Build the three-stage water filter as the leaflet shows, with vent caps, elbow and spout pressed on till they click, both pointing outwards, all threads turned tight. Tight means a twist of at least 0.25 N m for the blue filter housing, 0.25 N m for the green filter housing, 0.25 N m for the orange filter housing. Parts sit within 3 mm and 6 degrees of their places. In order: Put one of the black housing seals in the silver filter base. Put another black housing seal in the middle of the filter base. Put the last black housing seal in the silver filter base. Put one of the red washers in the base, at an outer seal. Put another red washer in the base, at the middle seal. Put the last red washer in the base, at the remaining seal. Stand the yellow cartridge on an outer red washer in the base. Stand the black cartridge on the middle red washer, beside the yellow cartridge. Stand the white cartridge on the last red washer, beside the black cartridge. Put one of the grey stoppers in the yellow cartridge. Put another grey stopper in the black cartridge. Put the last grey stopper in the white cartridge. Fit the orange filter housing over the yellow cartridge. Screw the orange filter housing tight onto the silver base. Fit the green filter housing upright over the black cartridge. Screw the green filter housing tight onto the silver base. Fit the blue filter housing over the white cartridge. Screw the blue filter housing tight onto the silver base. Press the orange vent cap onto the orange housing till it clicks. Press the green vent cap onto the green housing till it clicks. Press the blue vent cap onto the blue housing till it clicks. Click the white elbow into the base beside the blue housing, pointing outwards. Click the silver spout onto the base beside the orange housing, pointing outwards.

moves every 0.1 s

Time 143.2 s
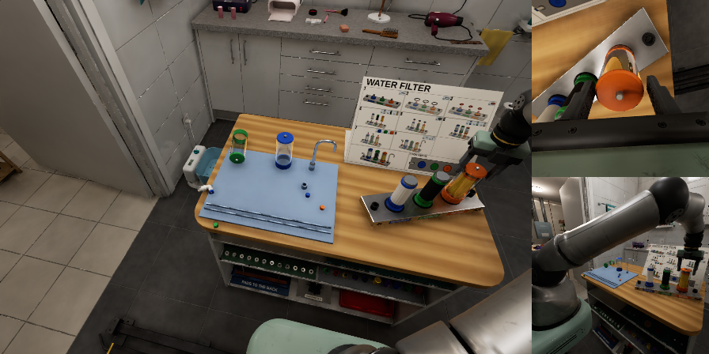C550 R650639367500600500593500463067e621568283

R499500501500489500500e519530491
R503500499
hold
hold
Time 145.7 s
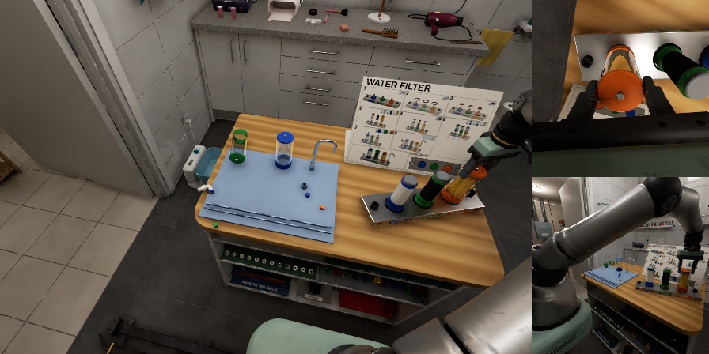C550 R650639367500600501401500490056e616563285

R500499501500553501500e493494506
R500499501500553501500
R501499501500552501500
R501499501500553501500e493495507
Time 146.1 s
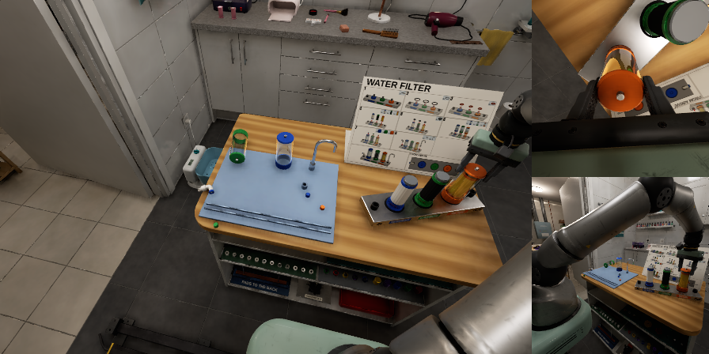C550 R650640367500600500424500565056e612559288

R501499501500553500500
R501499501500553500500
R501499501500553500500
R501499501500552500500e492496506
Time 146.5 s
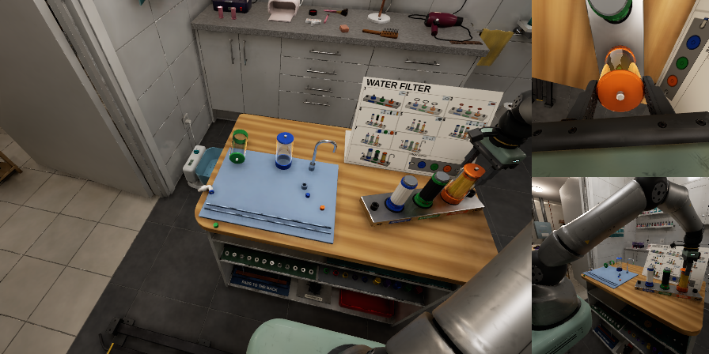C550 R650640367500600500496500600056e608557291

R501499500500552500500
R501499500500553500500
R501499500500553500500
R501499500500553500500e492498507
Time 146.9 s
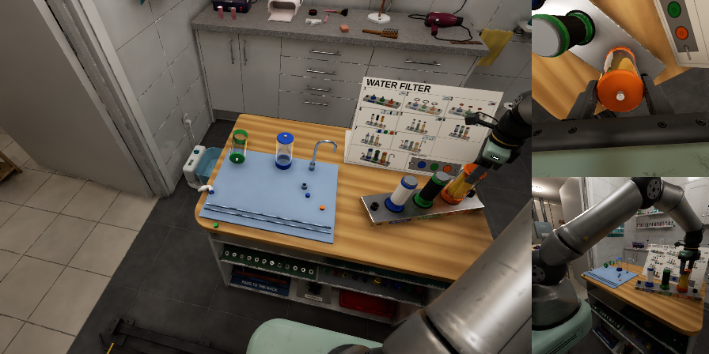C550 R650640367500600501570500571056e604555294

R501498500499553500500
R501498500499553500500
R501498500499553500500
R501498500499552500500e492498507
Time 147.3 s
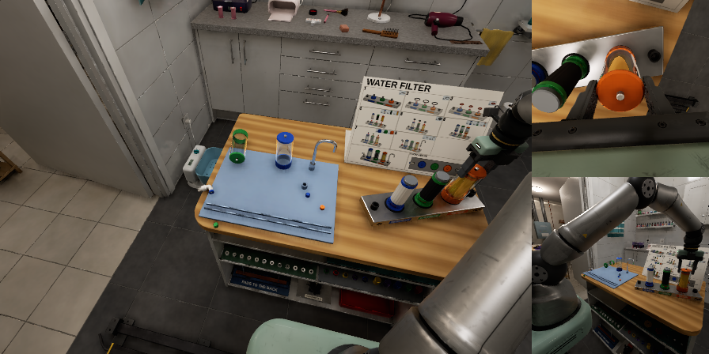C550 R650640367500600500600500497056e599554297

R500498500500546500500
R500498499500541500500
R500498500500532500500e486500512
R500498500500516500500
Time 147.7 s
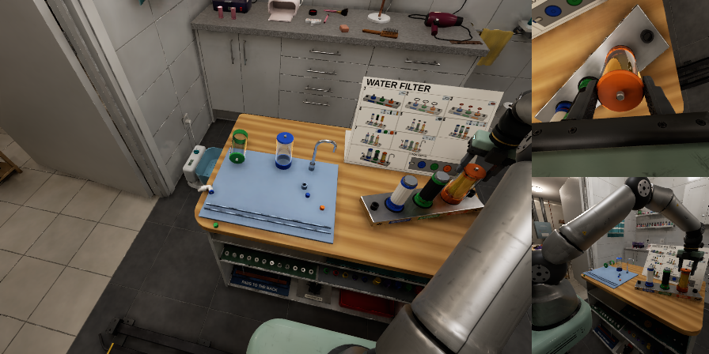C550 R650640367500600500585500448057e595553301

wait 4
R500497499
hold
hold
R500497499500502500511
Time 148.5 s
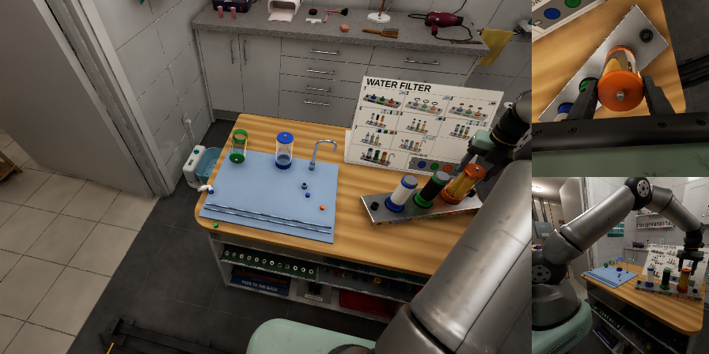C550 R650640367500600500585500447056e594553301

hold
hold
hold
R499490500500499500500e495497502
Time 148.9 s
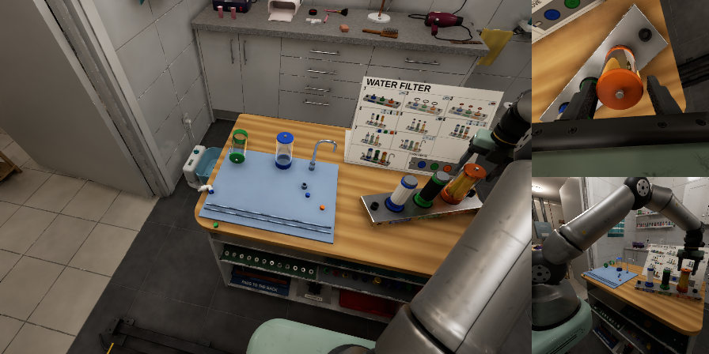C550 R650639367500600500584500446067e594553301

R500467500500497500500e489491500
R496454501502490500500
R488459504504480500500
R478471506505474499500
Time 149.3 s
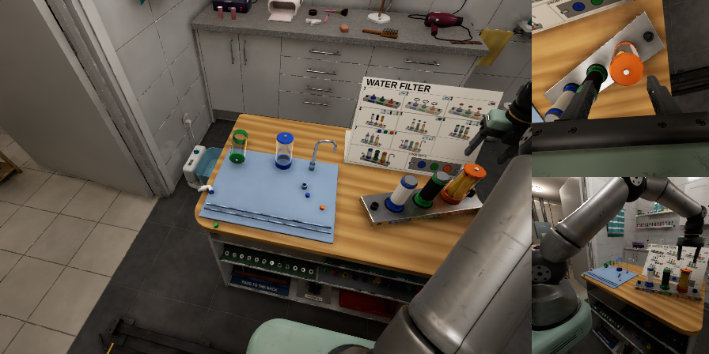C550 R647621368500600505594502465067e590547299

R464486509506473498500
R454497511506473497500
R449504513505472497500
R448506513505473497500
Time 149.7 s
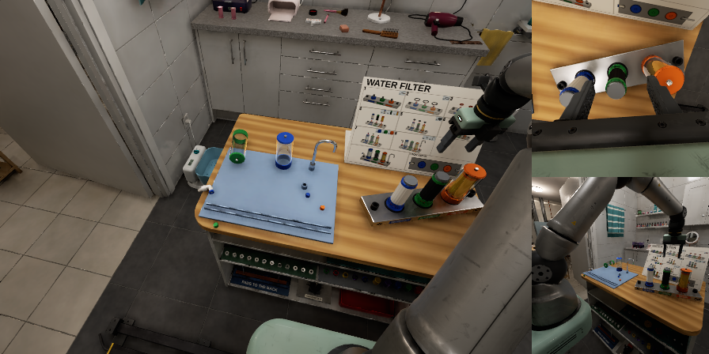C550 R626620373501599514600498508067e581537292

R448506513506474496500
R448506512506474495500
R448507513505473495500e487490491
R448506513505473494500e489492493
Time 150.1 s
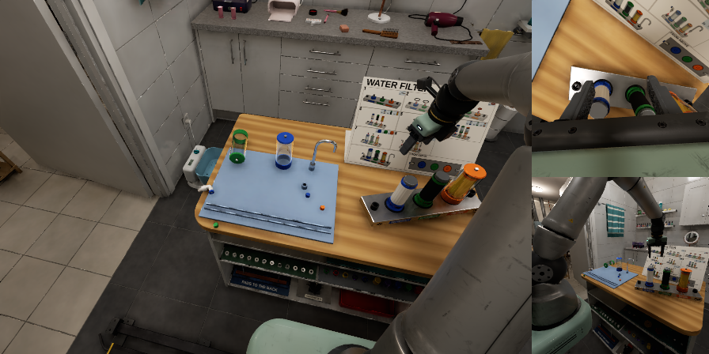C550 R603623379501597522588488547067e573531288

R448506512506474494500
R447506513506474493500
R448506513505474492500
R448506513505475492500
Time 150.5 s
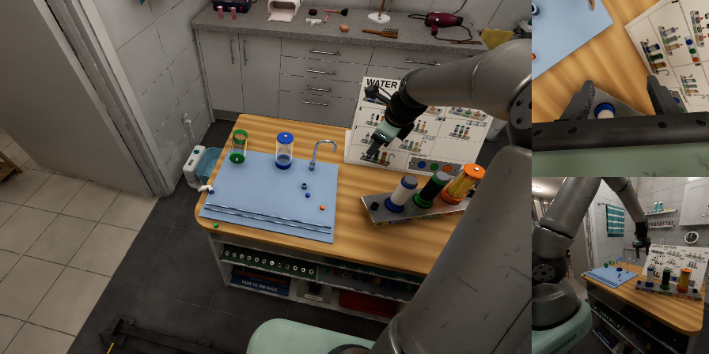C550 R579626385502595531560474576067e567529287

R448506512505475492500
R448506512505475491500
R448506513506475490500
R448506513506475490500e486502508
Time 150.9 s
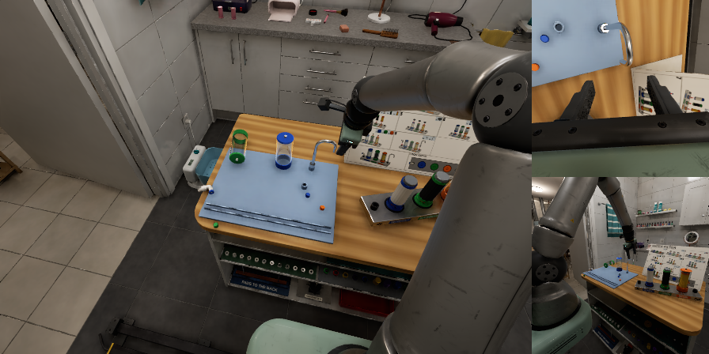C550 R556629391502592540522461589067e559528289

R448506513505475489500e485504510
R448506512505476488500e481504511
R447506512505476488500
R448506512505476488500
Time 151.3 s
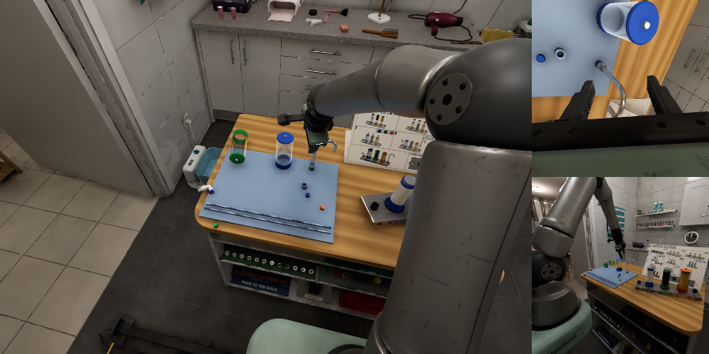C550 R532632396502588547480454587067e551530294

R448506513506477487500
R448505513506477486500
R448506513505477486500
R449506513505477485500
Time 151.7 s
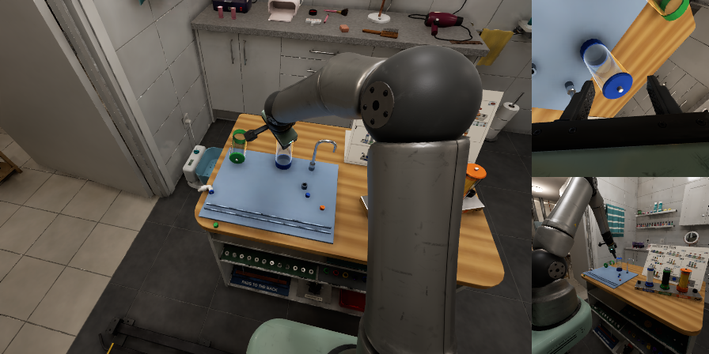C550 R509634402502584555441457568067e538534300

R448506512506478484500e471513512
R448507512506478484500e471515512
R451510512505478484500
R457515510505478483500
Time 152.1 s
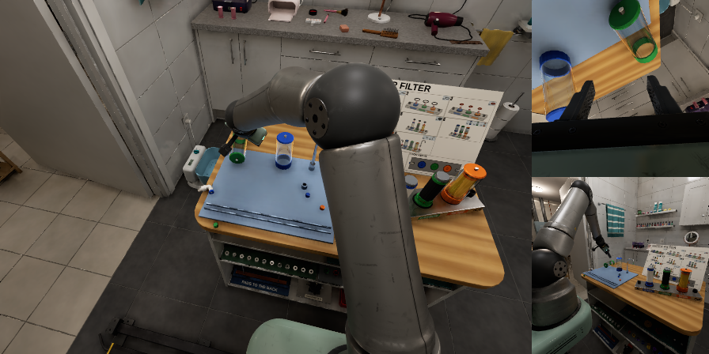C550 R486638407502578562413471540067e525540306

R466523509506479482500
R475532507506479482500
R485541504505479481500
R493537502504484485500
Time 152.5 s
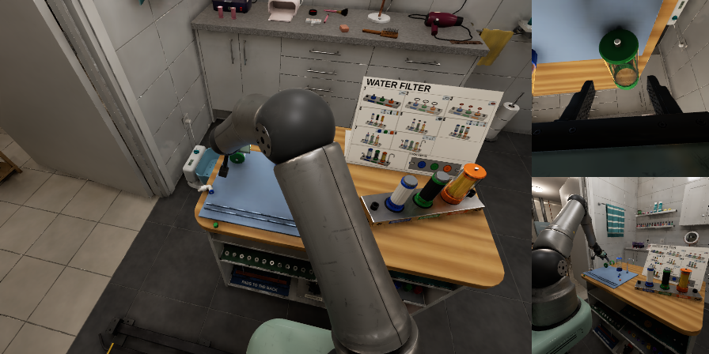C550 R477654410503573569400497508067e511550310

R497519501503492493500
hold
R501499500500500500500
hold
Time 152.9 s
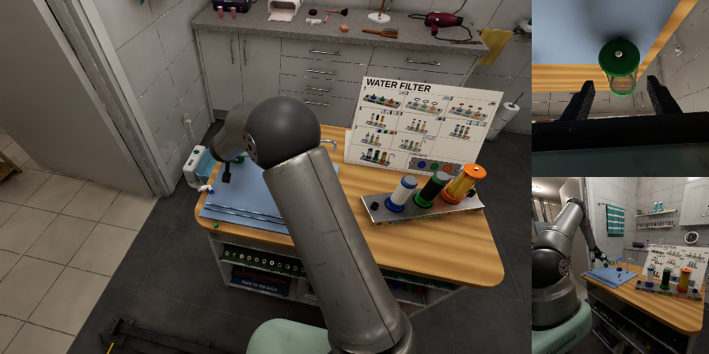C550 R476656410502571570400500503067e507553311

hold
R500509508500501500505
R500518517501500500500e499519515
R501522520
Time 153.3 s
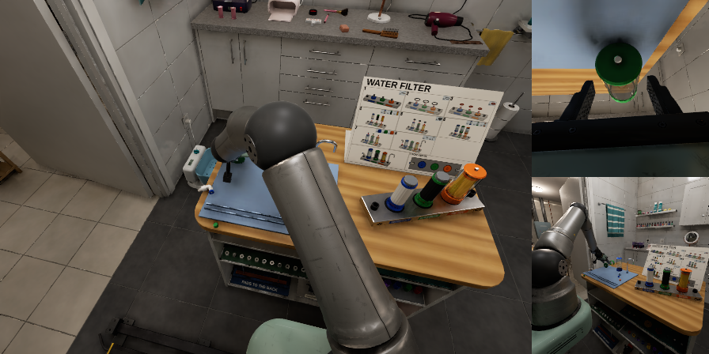C550 R477661415503571570400500504068e507557314

R501519519
R500516516
R500513512
R499506506500500500500
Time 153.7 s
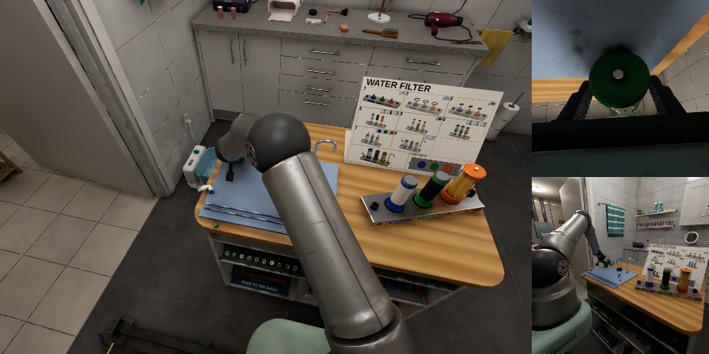C550 R477668421502571571400500503072e507566320

R499502502
hold
hold
hold
R500499500
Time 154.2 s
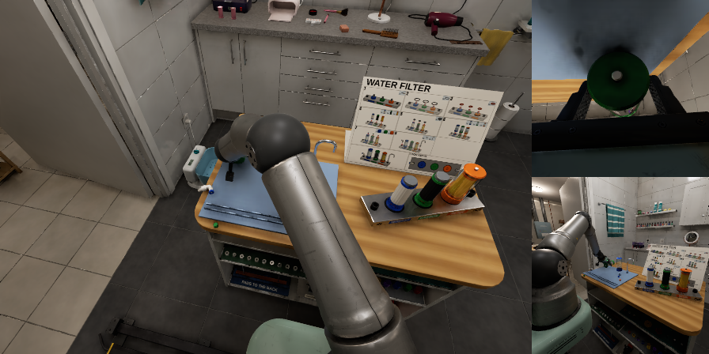C550 R477668422503571571400500504072e507567320

R500499500500500500472
R500500500
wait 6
R500502501
hold
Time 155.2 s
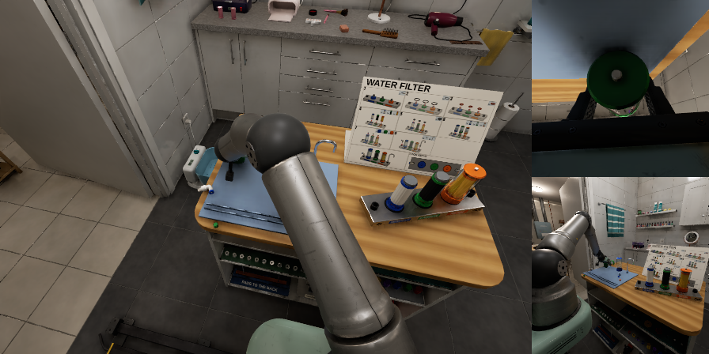C550 R476668422503571571400500504056e507567320

R500503501
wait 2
R500480501500504505500
R500458501500508511500
R501446500500511513500
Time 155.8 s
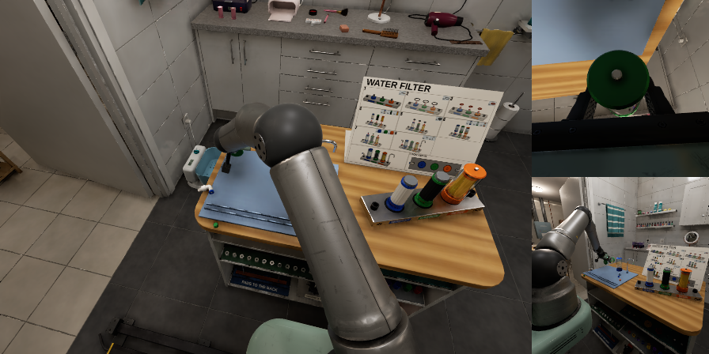C550 R476656422501571570401489512056e510561318

R500449499499512514500
R501451499499511515500
R505454498499511515500
R509459497499512515500
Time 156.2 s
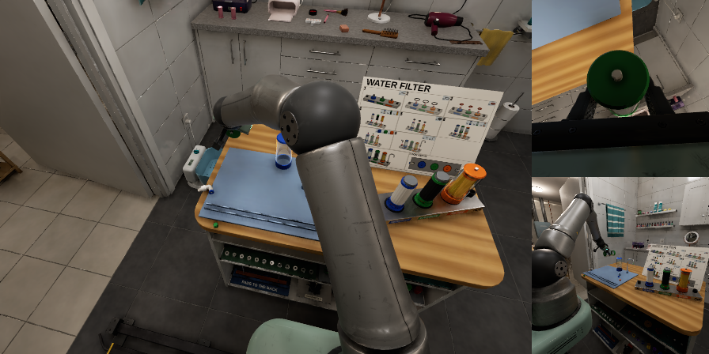C550 R478635421497572569410468530056e519550313

R513463495499512515500
R519468493499512515500
R524473491499512515500
R528479489498512515500e525481484
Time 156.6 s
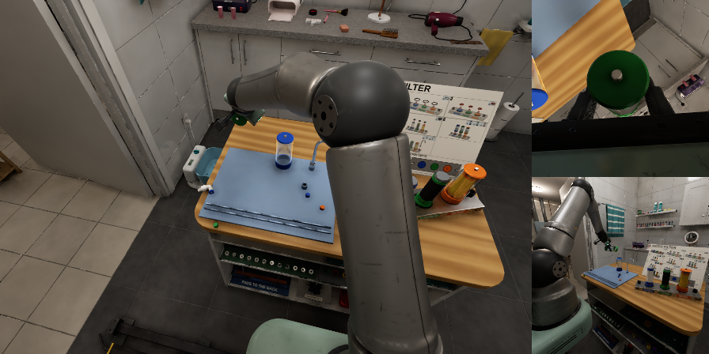C550 R487621417493572569427449546056e527540306

R533483487498512514500
R539488486498511514500
R542492484498511514500
R546495484497512515500
